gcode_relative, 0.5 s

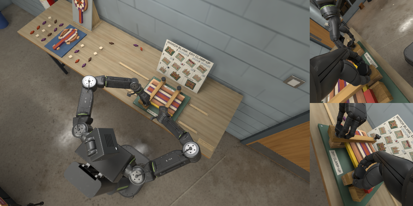R 503 -73 107, -1 -2 -100, 84 54 -2, 33, tips 13 17 104, 20 63 106, 4 63 105, -8 33 51, -18 34 46. L 506 78 107, 1 2 -100, 4 100 2, 33, tips 13 -18 105, 21 -64 106, 5 -63 106, -8 -33 50, -18 -33 45. Base. Camera 107 -295 1355, 32 23 -92, 57 -82 0

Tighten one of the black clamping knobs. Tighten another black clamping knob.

T1 G91 G1 X0.6 Y0.0 Z-0.1 A-0.1 B-0.1 C40.1 S40.6
T1 M100 (thumb) -0.9 -5.2 -0.1
T1 M100 (index) 0.1 3.7 0.0
T1 M100 (middle) 0.9 1.5 0.1
T1 M100 (ring) 0.1 -0.1 3.0
T1 M100 (little) -0.4 -1.4 2.9
T2 G91 G1 X-0.6 Y-0.1 Z-1.0 A0.1 B0.5 C39.9 S40.1
T2 M100 (thumb) -0.1 4.6 0.2
T2 M100 (index) -1.2 -1.1 -1.0
T2 M100 (middle) 0.0 -2.1 -1.0
T2 M100 (ring) -0.9 0.2 4.1
T2 M100 (little) -0.2 -1.0 3.2
